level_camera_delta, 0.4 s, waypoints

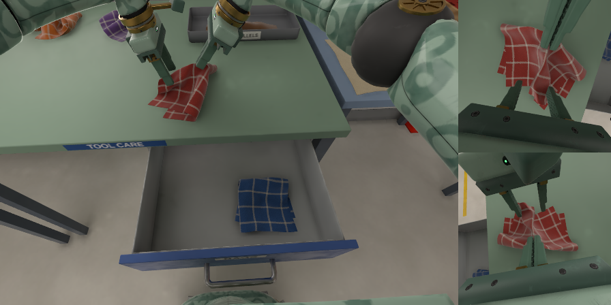R -67 318 482, -55 84 -4, -7 0 100, 2. L -153 347 478, 24 97 2, 7 0 -100, 50. Base. Head -3 56. Camera 1270, 0 83 56, 100 0 0

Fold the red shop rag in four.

R517503499501500500499 L502459488500492503500 B500500500
